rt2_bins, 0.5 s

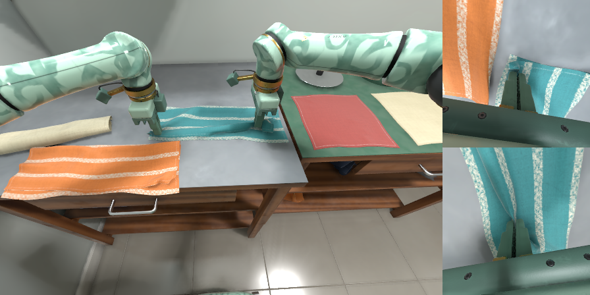R 612 -136 806, -1 0 -100, 100 0 -1, 2. L 598 165 804, -1 1 -100, 100 -1 -1, 2. Base. Head -3 52. Camera 231 -4 1177, 61 -3 -79, -5 -100 0

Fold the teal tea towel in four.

0 123 128 130 128 128 128 166 124 128 131 128 128 128 173 128 128 128 128 128
